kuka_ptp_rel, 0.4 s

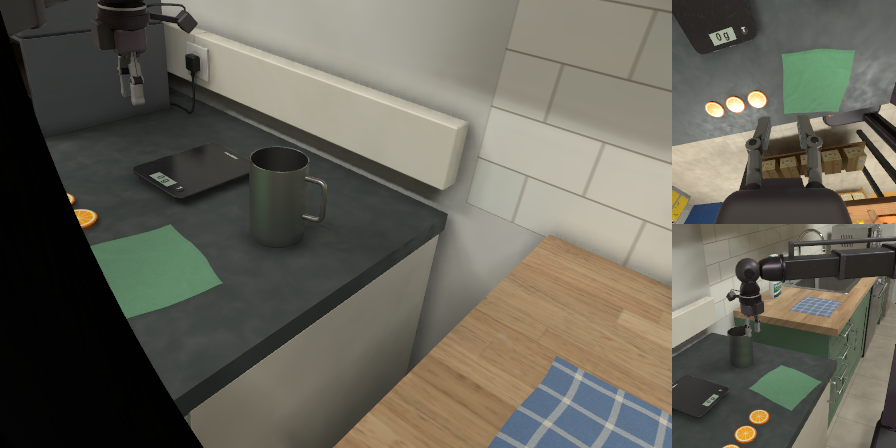R joints 52 156 148 0 -90 49, 531 -619 1112, -1 0 -100, -98 19 1, 29. Torso joints 807. Camera -189 -206 1398, 51 -68 -53, -76 -65 9

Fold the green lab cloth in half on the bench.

SET_torso({t1 -40.4})
